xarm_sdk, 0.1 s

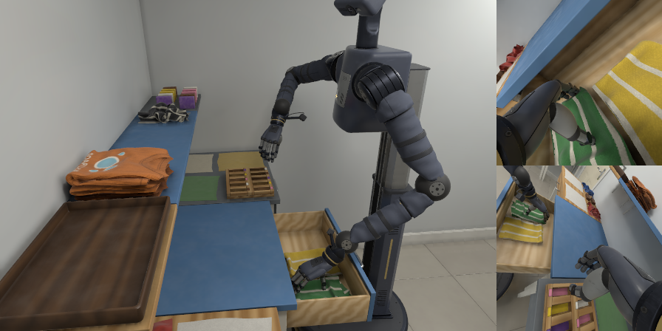R 358 -116 991, 8 1 -100, 41 91 4, 34, tips 15 23 124, 21 71 125, 4 71 125, -13 71 122, -27 74 109. L 272 321 682, 7 4 -100, -100 -7 -7, 96, tips 15 9 123, 21 -104 124, 4 -105 126, -13 -104 122, -28 -103 103. Base. Camera 468 1232 1556, 0 -91 -41, -100 1 -2
right.set_servo_cartesian([357.5, -116.4, 990.8, 177.4, 4.2, 155.8])
right.set_gripper_position(300)
right.move_thumb(14.8, 22.5, 124.4)
right.move_index(20.8, 71.2, 125.2)
right.move_middle(3.9, 71.5, 125.0)
right.move_ring(-12.8, 71.5, 121.9)
right.move_little(-27.5, 73.6, 109.4)
left.set_servo_cartesian([271.7, 321.3, 681.7, -175.9, 1.9, -85.8])
left.set_gripper_position(850)
left.move_thumb(14.8, 9.4, 123.1)
left.move_index(20.9, -104.5, 124.5)
left.move_middle(4.1, -104.6, 125.5)
left.move_ring(-12.8, -104.1, 122.0)
left.move_little(-28.0, -102.8, 103.2)
base.move(0.0, 0.0, 0.0)

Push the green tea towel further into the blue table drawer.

right.set_servo_cartesian([357.6, -116.3, 990.8, 177.4, 4.2, 155.8])
right.move_thumb(14.9, 22.3, 124.4)
right.move_index(20.8, 70.8, 125.2)
right.move_middle(4.0, 71.5, 124.9)
right.move_ring(-12.7, 71.5, 121.9)
right.move_little(-27.5, 73.8, 109.4)
left.set_servo_cartesian([272.0, 321.6, 681.3, -175.8, 1.9, -85.8])
left.move_thumb(15.0, 6.6, 123.8)
left.move_index(21.3, -105.0, 124.1)
left.move_middle(4.1, -105.2, 125.6)
left.move_ring(-12.7, -103.8, 122.0)
left.move_little(-28.0, -103.0, 103.2)
